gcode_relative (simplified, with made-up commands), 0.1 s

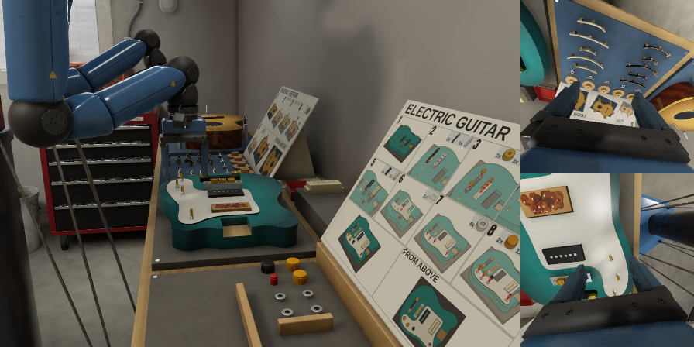R 306 -77 983, 0 -1 -100, -100 7 0, 76. L 352 286 1065, 37 0 -93, 0 100 0, 94. Base. Camera 151 -1036 1260, 32 90 -28, 94 -33 1

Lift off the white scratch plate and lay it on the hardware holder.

T1 G91 G1 X-1.3 Y8.1 Z-3.2 A0.0 B0.0 C2.8 S76.5
